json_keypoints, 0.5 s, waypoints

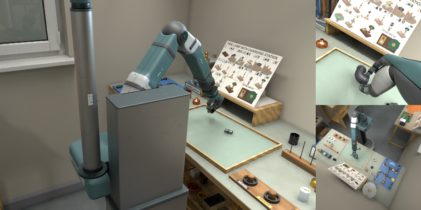R 272 -583 88, 26 -1 -96, -3 -100 0, 13, tips 16 27 124, 16 66 126, 7 45 62. Base. Camera -796 380 743, 79 -46 -41, -49 -87 3
{"arm": {"points": [240.1, -581.8, 203.5, 272.3, -566.1, 87.8, 271.3, -599.3, 87.8], "thumb": [15.5, 27.4, 124.3], "index": [16.3, 66.2, 125.6], "middle": [6.6, 45.1, 62.2]}, "base": [0.0, 0.0, 0.000]}

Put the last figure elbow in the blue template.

{"arm": {"points": [241.0, -581.7, 203.6, 272.9, -572.7, 87.8, 272.3, -592.7, 87.8], "thumb": [17.2, 45.7, 118.9], "index": [18.0, 49.1, 120.0], "middle": [6.7, 45.2, 62.1]}, "base": [142.3, 0.0, 0.000]}
